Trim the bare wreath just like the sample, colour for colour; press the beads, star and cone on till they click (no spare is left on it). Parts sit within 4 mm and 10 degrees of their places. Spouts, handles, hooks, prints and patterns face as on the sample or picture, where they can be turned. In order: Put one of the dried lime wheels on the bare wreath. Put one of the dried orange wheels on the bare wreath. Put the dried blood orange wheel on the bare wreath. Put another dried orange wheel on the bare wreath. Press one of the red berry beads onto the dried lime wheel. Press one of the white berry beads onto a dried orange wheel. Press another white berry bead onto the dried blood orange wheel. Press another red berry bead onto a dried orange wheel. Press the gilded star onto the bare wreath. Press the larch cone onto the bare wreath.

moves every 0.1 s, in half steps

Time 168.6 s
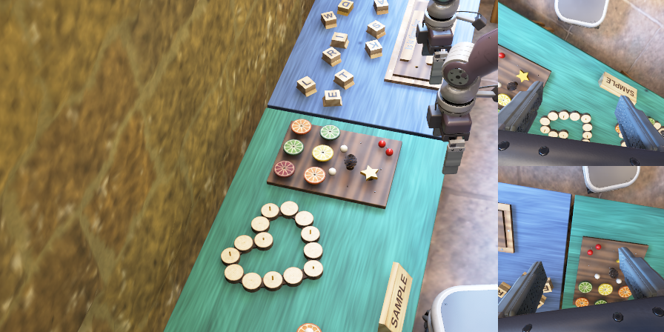C549 R587778565499600500500500400094e627665552 L578765486500600500500500400094e626664462

R502498499 L502498499
B501501497
B502503490
B505507481
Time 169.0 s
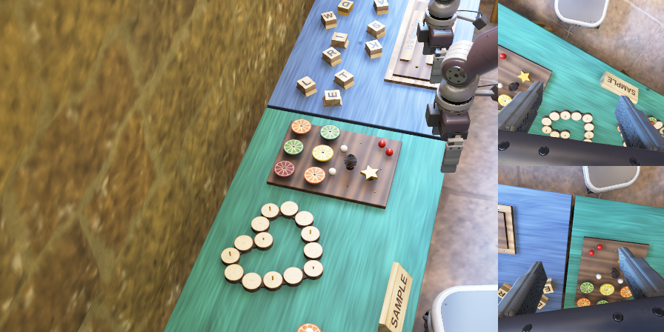C549 R588778566499600500498500400094e628665552 L578764487500600500498500400094e625664462

B507510471
B510513461
B512515453
B514518446
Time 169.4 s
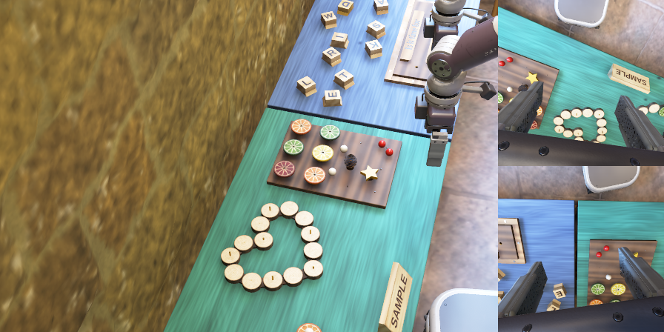C549 R592778569499600500485500401094e630665551 L572764492500600500485500401094e617664462

B515520439
B517522433
B519523428
B520524424
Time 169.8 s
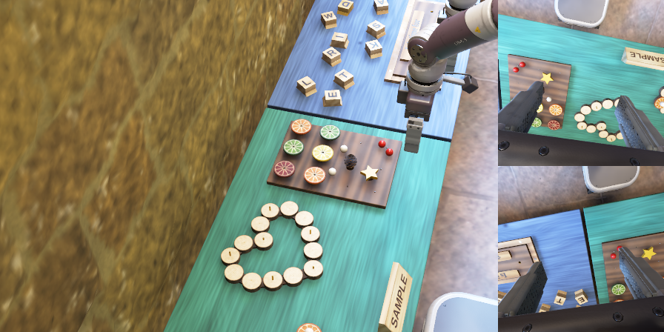C549 R601778574499600500465500407094e633665547 L565764503500600500464500407094e603664463

L499500498 B520525422
B521526421
B521526421
B520525422
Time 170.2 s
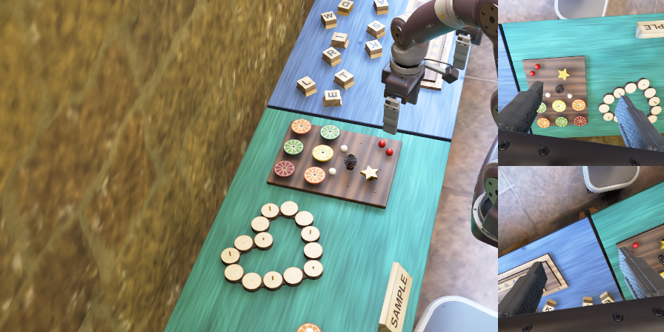C549 R610778576500600500445500416094e637665543 L560765514500600500445500416094e587664468

B519524425
B519523429
B517522434
B515520440
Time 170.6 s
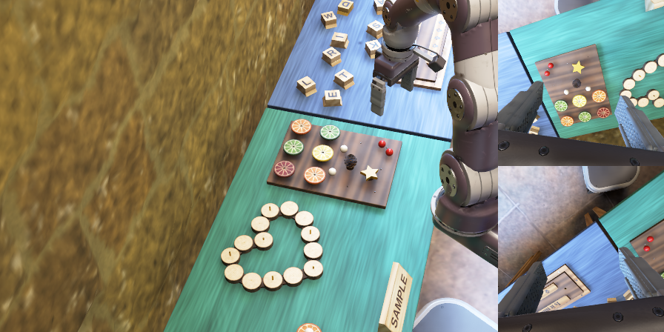C549 R621778576500600500427500432094e639665538 L557765528500600500427500432094e574664476

B514517447
B512515454
B509512462
B507509472
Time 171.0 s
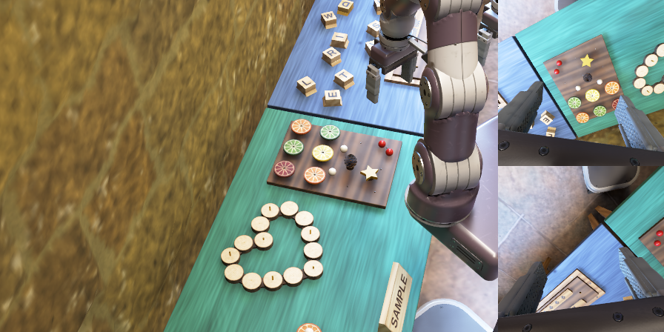C549 R627778576500600500418500442094e640665535 L557765537500600500418500442094e566664483

B505506482
B502503491
hold
hold
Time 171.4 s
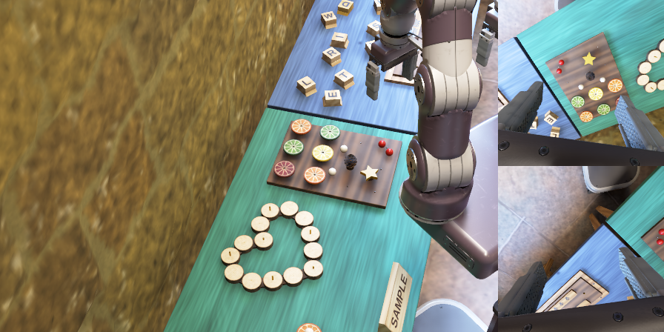C549 R628778575500600501417500444094e640665534 L558765538500600500417500444094e565664485

hold
hold
hold
L491508500
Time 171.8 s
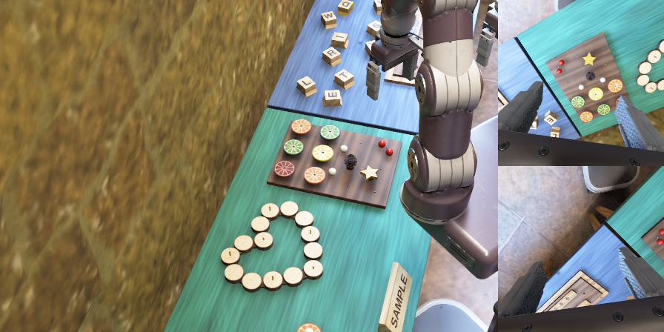C549 R628778575500600500417500444094e640665534 L558765538500600500417500444094e565664485

L482518505
L468532512
L453544517500500500475
L441558521
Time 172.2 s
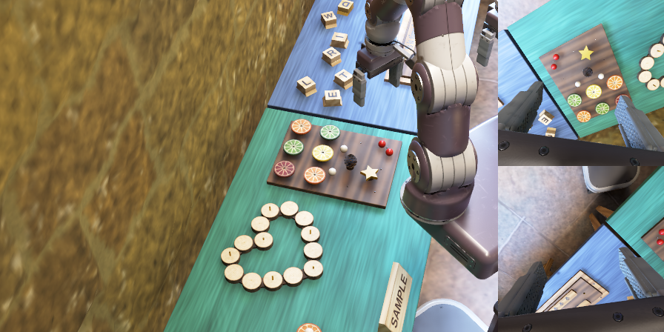C549 R628778575500600501417500444094e640665534 L549773542501600500417501444080e561668492

L434564524
L432568525
L432568525
L432568525
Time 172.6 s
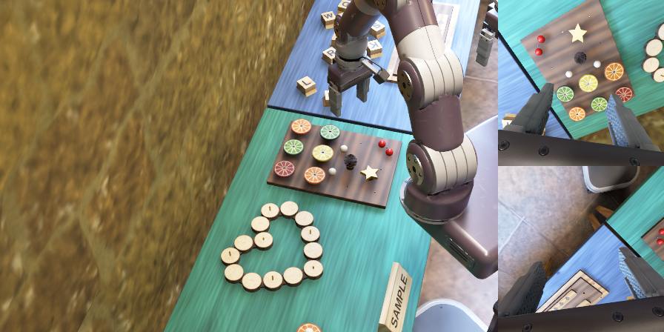C549 R628778575500600501417500444094e640665534 L536787547501600500417501444069e551677505

L432568525
L432568525
L430570526
L432570525
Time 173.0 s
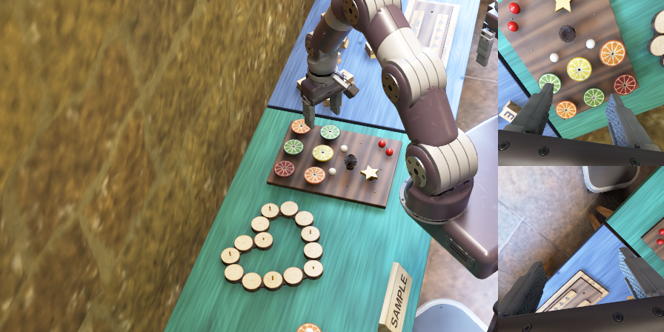C549 R628778575500600501417500444094e640665534 L521802553501600500417500444069e540692515

L435570526
L438574524
L444576522
L456572515
